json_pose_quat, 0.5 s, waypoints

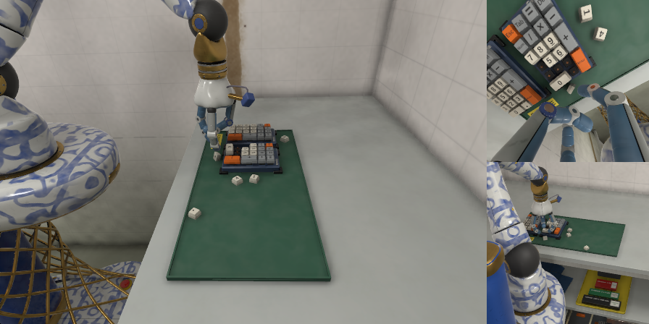R 471 90 59, 0 0 -100, -91 -41 0, 36, tips 0 26 109, 23 13 147, -23 13 146. Base. Camera 554 -497 372, -4 84 -54, 100 3 -3
{"arm": {"position": [0.471, 0.090, 0.059], "rotation": [0.002, 0.839, -0.544, 0.001], "gripper": 0.036, "thumb": [0.000, 0.026, 0.109], "index": [0.023, 0.013, 0.147], "middle": [-0.023, 0.013, 0.146]}, "base": [0.000, 0.000, 0.000]}

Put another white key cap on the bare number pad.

{"arm": {"position": [0.470, 0.089, 0.051], "rotation": [0.002, 0.840, -0.543, 0.000], "gripper": 0.037, "thumb": [0.000, 0.028, 0.103]}}
